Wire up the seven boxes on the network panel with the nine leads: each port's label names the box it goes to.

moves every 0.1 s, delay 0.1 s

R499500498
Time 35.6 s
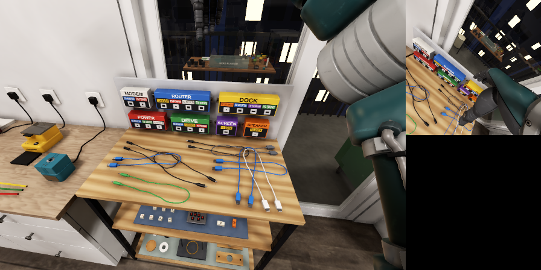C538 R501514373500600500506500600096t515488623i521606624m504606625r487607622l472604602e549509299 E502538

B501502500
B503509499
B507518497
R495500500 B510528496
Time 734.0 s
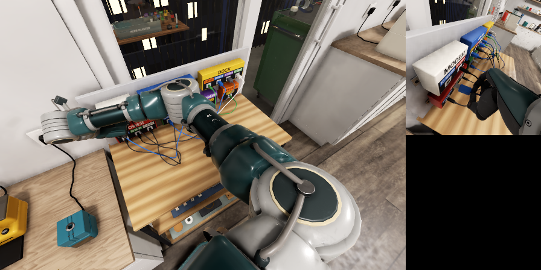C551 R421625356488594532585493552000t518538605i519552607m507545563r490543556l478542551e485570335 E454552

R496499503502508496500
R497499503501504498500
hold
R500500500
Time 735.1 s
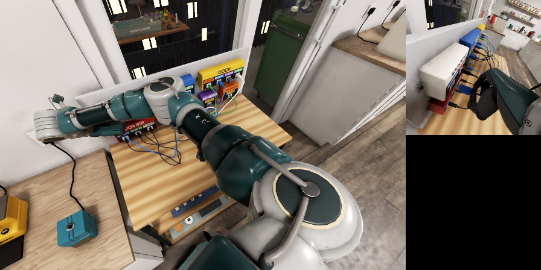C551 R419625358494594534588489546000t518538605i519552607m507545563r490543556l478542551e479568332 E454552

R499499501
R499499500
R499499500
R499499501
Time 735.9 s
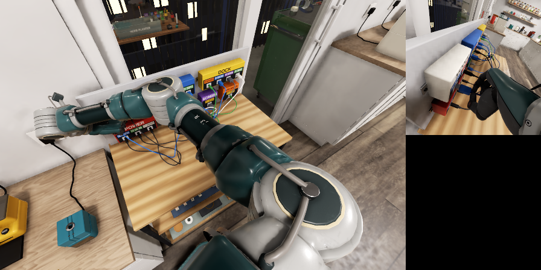C551 R418625360494594534588489546000t518538605i519552607m507545563r490543556l478542551e479568332 E454552

hold
R500499499
R501500499
hold
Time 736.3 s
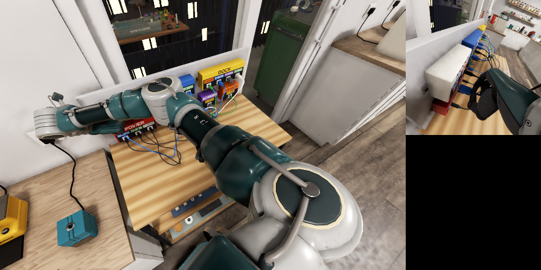C551 R418624360494594534588489546000t518538605i519552607m507545563r490543556l478542551e478568332 E454552

hold
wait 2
R500499500502500501500
R499499501504500502500
R499499501504500502500
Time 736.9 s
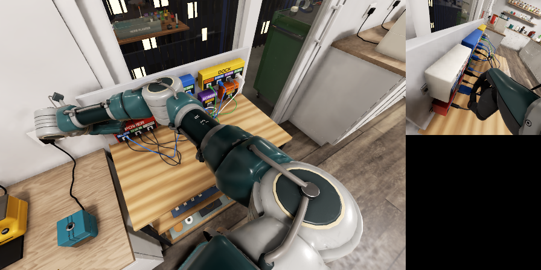C551 R418625360494593535588489546000t518538605i519552607m507545563r490543556l478542551e479568332 E454552

hold
hold
hold
hold
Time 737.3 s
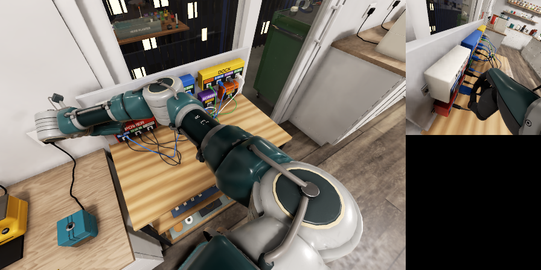C551 R418625361492592538588489545000t517538605i519552607m507545563r490543556l478542551e479568332 E454552

R499499502
R498499503501501500500
R497499504501502500500
R496499504500502500500
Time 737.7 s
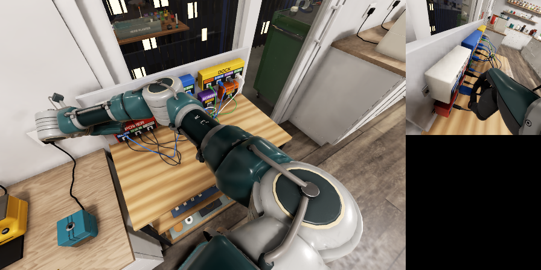C551 R418625362493592539589488545000t517538605i519553607m507545563r490543556l478542551e478568332 E454552

R496499505
R496499506500502501500
R495499507
R494499508501502500500
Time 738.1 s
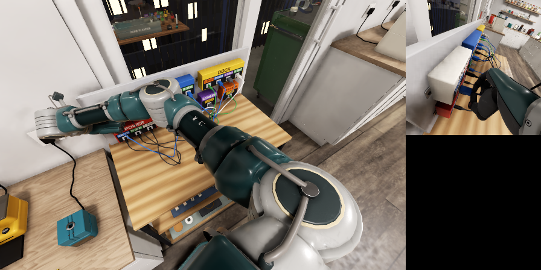C551 R417625363493592538590489542000t516538605i519553607m507545563r490543556l478542551e476568331 E454552

R494499509501502500500
R495498509
R495498509
R495498510
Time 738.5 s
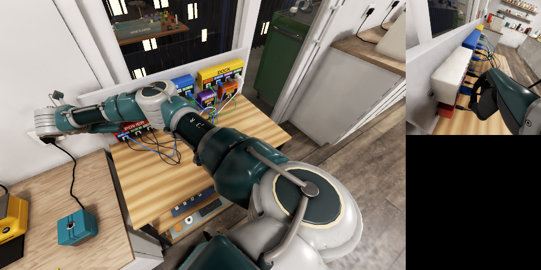C551 R416625364494592539591488541000t516538605i519553607m507545563r490543556l478542551e474569331 E454552

hold
hold
R496498507t503513493i503487493
R498498505t503512494i503488493
R499498503500501500500t503511494
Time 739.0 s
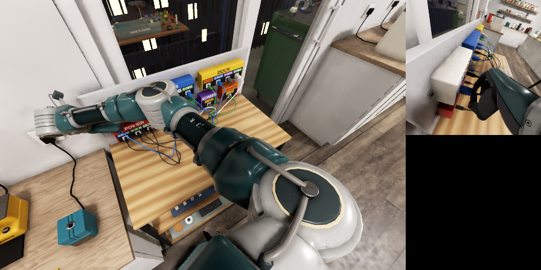C551 R416625364494592539591488541000t516538605i519553607m507545563r490543556l478542551e475569330 E454552

R500499501i503489494
R501499498i502489494
R502498496
R502498496t502511494
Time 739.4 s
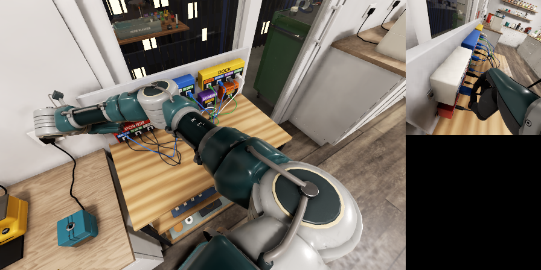C551 R417625362494592539591489540000t517538606i520553607m507545563r490543556l478542551e477569330 E454552

Rt502509495i501491495
R502499497
hold
Rt500509496i498492495
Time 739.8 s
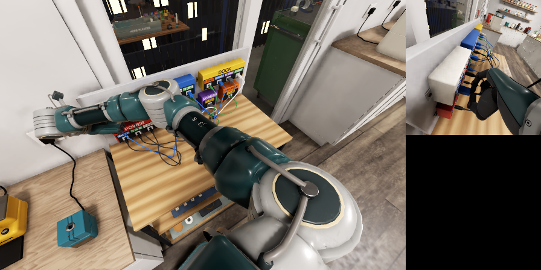C551 R418625362494592539591489540000t518537606i522553608m507545563r490543556l478542551e477569330 E454552

Rt500510495i498491494
hold
R501499497t500503499i500499498m500499502r500499502l500500501
Rt498488503i496513502m500500506r500499504l501497503
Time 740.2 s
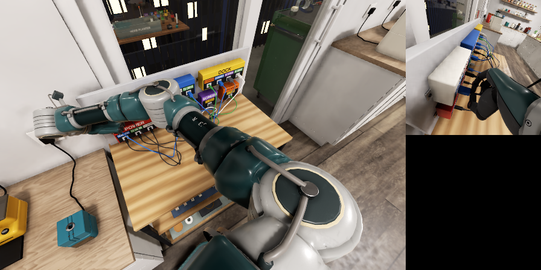C551 R418624362494592539591489540000t518537606i522552608m507545563r490543556l478542551e477569330 E454552

Rt496479504i495525503m499499510r500497507l501498507
Rt498479503i496525502m499499508r500498507
Rt500486501m500499505l500500504
Rt500495499m500500502
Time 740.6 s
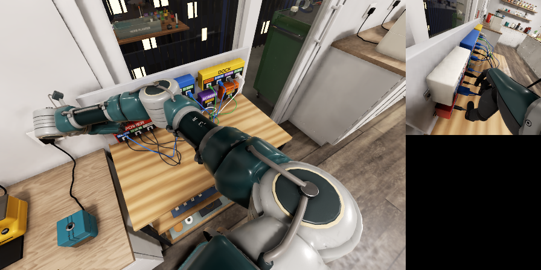C551 R418624362494592539591489540029t515516610i516577611m506543573r490540564l479539558e477569330 E454552

Rr500500502l500500501
R500499498
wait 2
R500498499
R500496498
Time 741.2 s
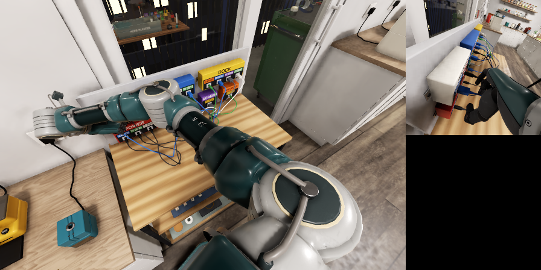C551 R418624362494592539591489540034t515514609i515580610m506543574r490540566l479539559e477569330 E454552

R502491494e501490502
R506485490e502481505
R516481483500496500500e513473513
R528480477500491500500e526471520
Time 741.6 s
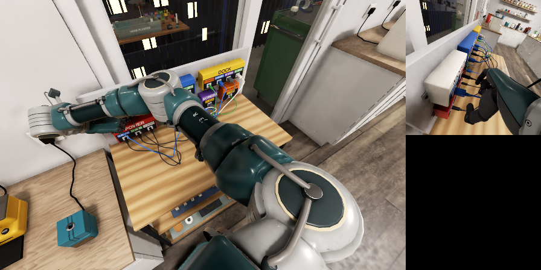C551 R419620359494592539591489541034t515514609i515580610m506543574r490540566l479539559e478564331 E454552

R540486477499487500500
R547493480498484500500
R550499483499483501500
R552502485499483501500
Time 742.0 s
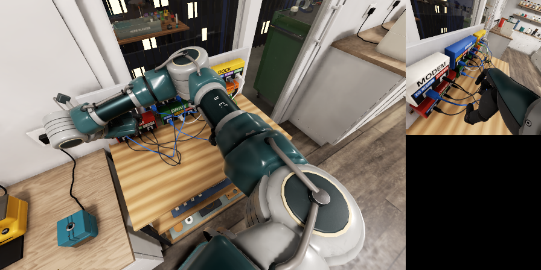C551 R439615349483592536578491562034t515514609i515580610m506543574r490540566l479539559e500555343 E454552

R552505488499484500500
R552507493499484500500e558496510
R552508497499484500500
R552508499499483500500
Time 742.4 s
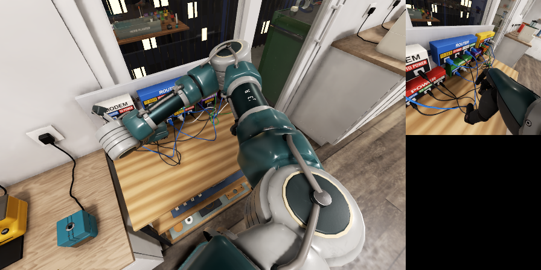C551 R458617345475592530563492577034t515514609i515580610m506543574r490540566l479539559e519554347 E454552

R552509501499483500500
R552510502499484500500
R551510504499484500500
R550509506499483500500
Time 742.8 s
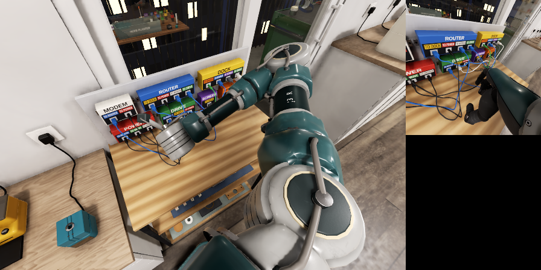C551 R480622345468593521542493591034t515514609i515580610m506543574r490540566l479539559e552555343 E454552

R550509507499483500500
R551509508499484500500
R551509510499484500500
R550509512499483501500
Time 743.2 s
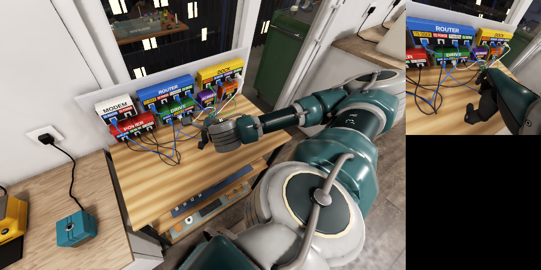C551 R504626349464593510514495599034t515514609i515580610m506543574r490540566l479539559e595557310 E454552

R550509514498483501500
R549509515498484500500
R547508516499484500500
R545507516500484500500
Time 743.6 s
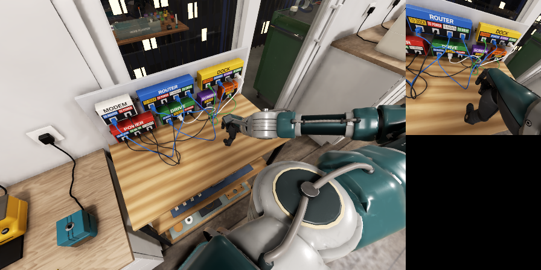C551 R526631355463593498489498599034t515514609i515580610m506543574r490540566l479539559e605546290 E454552

R541506516500486500500
R536505515500487500500
R535506514500487500500e476464530
R538507515499487500500e475476532
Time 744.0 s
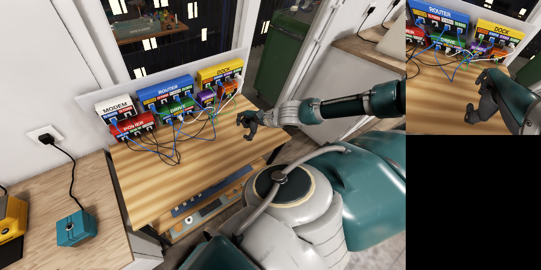C551 R544633361465593491469498595034t515514609i515580610m506543574r490540566l479539559e598528297 E454552

R540507515498487500500
R535506513499489500500
R528504510500492500500
R521502507500495500500
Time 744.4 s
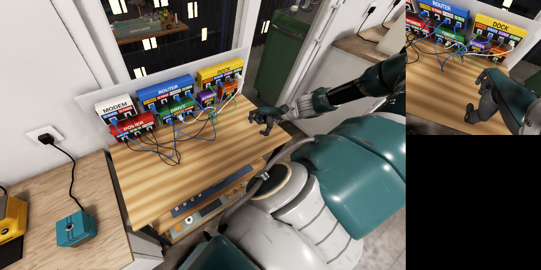C551 R559635366467593483454499589034t515514609i515580610m506543574r490540566l479539559e592525306 E454552

R515502505500497499500
R509501503
R505501501500499500500
R503500500
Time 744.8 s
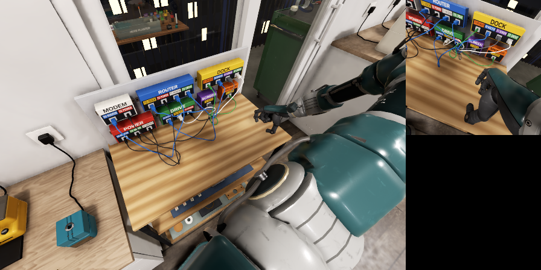C551 R565636368468593482451500587034t515514609i515580610m506543574r490540566l479539559e591527308 E454552

hold
hold
hold
hold
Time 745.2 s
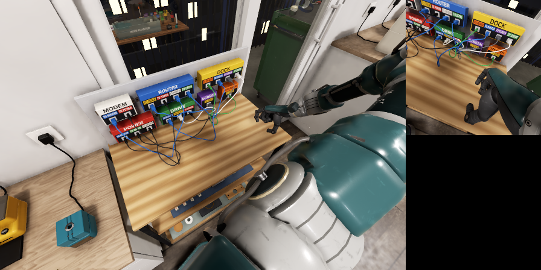C551 R565636368468593482451500587034t515514609i515580610m506543574r490540566l479539559e591527308 E454552

hold
hold
hold
hold
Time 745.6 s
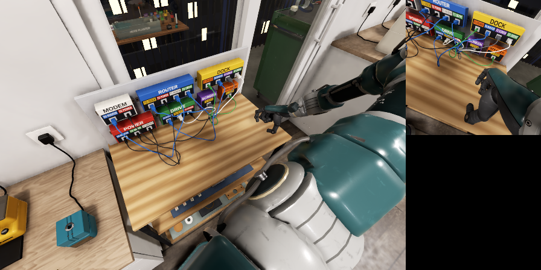C551 R565636368468593482451500587034t515514609i515580610m506543574r490540566l479539559e591527308 E454552

done
